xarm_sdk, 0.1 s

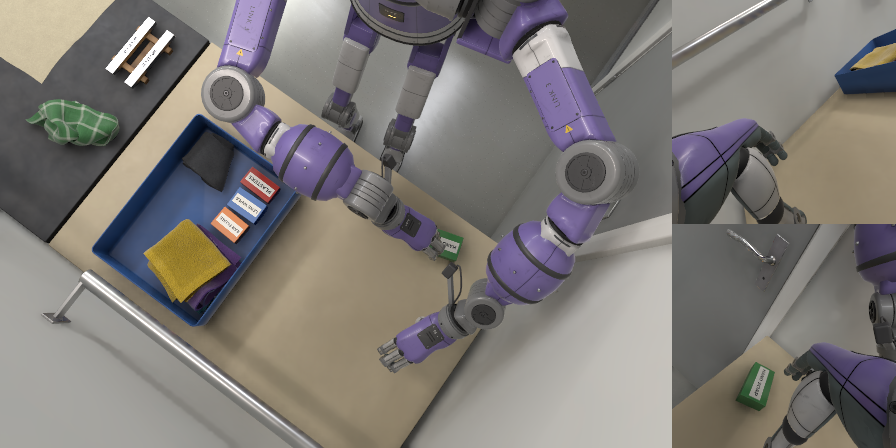R 407 208 128, 0 1 -100, 8 100 1, 96, tips 15 -12 123, 21 104 125, 4 106 126, -13 107 122. L 620 269 126, 22 -14 -97, -81 52 -26, 66, tips 15 -6 124, 21 -87 125, 4 -87 125, -13 -87 122. Base. Camera 615 128 1302, -14 -6 -99, -40 92 0
right.set_servo_cartesian([406.6, 207.7, 128.3, 179.6, 0.2, 175.6])
right.set_gripper_position(850)
right.move_thumb(14.9, -12.2, 123.0)
right.move_index(21.1, 104.3, 124.7)
right.move_middle(4.4, 105.9, 125.6)
right.move_ring(-12.6, 106.8, 121.7)
left.set_servo_cartesian([619.9, 269.5, 126.5, -165.1, 0.0, -122.6])
left.set_gripper_position(586)
left.move_thumb(14.7, -6.2, 124.3)
left.move_index(21.4, -87.4, 125.5)
left.move_middle(4.3, -87.3, 124.9)
left.move_ring(-12.8, -87.5, 121.5)
base.move(0.0, 0.0, 0.0)

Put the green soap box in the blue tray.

right.set_servo_cartesian([392.6, 242.9, 109.3, 180.1, 0.5, 180.1])
right.move_thumb(15.0, -12.0, 123.7)
right.move_index(21.1, 106.2, 124.5)
right.move_middle(4.5, 106.1, 125.6)
right.move_ring(-12.5, 105.9, 121.7)
left.set_servo_cartesian([619.8, 269.5, 126.3, -165.1, 0.0, -122.6])
left.set_gripper_position(590)
left.move_thumb(14.8, -5.7, 124.3)
left.move_index(21.4, -87.5, 125.5)
left.move_ring(-12.8, -87.6, 121.6)
base.move(-0.2, 0.0, 0.0)
